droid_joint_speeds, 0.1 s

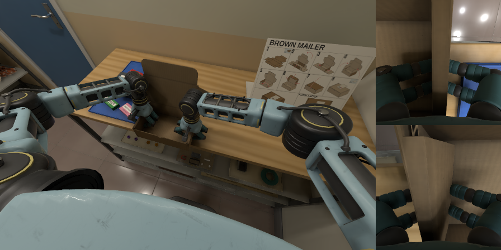R joints 79 -5 -104 72 83 -74 -10, 413 95 862, 0 -1 -100, 1 100 -1, 23, tips 19 -18 107, 19 21 107, -19 21 108, -19 -18 106. L joints 56 62 -74 97 -101 87 124, 408 318 858, -21 0 -98, 0 100 0, 5, tips 19 12 107, 19 -10 107, -19 -10 106, -19 11 107. Torso joints 739. Base. Head 17 57. Camera 114 20 1426, 52 16 -84, 29 -96 0

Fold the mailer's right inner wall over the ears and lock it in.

[0.01, 0.04, 0.00, 0.05, 0.00, 0.00, 0.01, 0.97, 0.000, 0.013, -0.013, 0.000, -0.021, -0.021, 0.000, -0.020, -0.021, 0.000, 0.023, -0.016, 0.00, 0.00, 0.00, 0.00, 0.00, 0.00, 0.00, 1.00, 0.000, 0.000, 0.000, 0.000, 0.000, 0.000, 0.000, 0.000, 0.000, 0.000, 0.000, 0.000, 0.000, 0.000, 0.000, 0.00, 0.00, 0.00]
